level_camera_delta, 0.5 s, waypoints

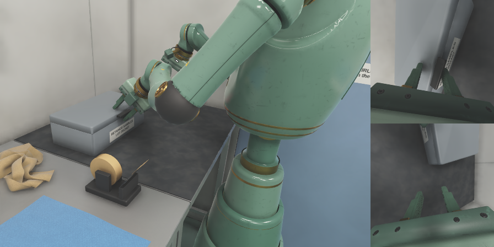R -48 283 975, -39 91 16, -84 -42 33, 43. L -191 355 819, -61 76 25, 70 65 -29, 43. Base. Camera 455, 4 42 91, 100 -9 0

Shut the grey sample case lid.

R499500500501501500500 L500500500499500500499 B500500500
